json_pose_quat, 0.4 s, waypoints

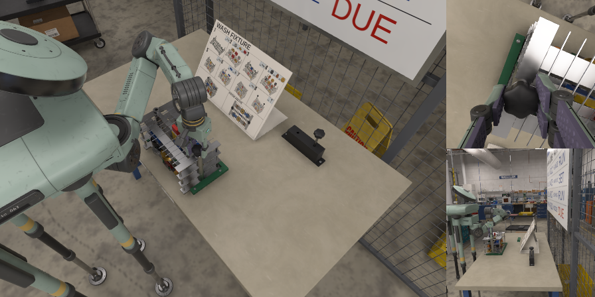R 424 -145 184, 0 0 -100, -37 93 0, 34. Base. Camera 133 -619 958, 37 45 -81, 77 -64 0
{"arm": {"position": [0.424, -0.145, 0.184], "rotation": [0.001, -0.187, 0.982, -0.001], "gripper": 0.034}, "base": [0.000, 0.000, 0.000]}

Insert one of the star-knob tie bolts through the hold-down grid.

{"arm": {"position": [0.423, -0.147, 0.183], "rotation": [0.001, 0.254, 0.967, -0.001], "gripper": 0.025}}
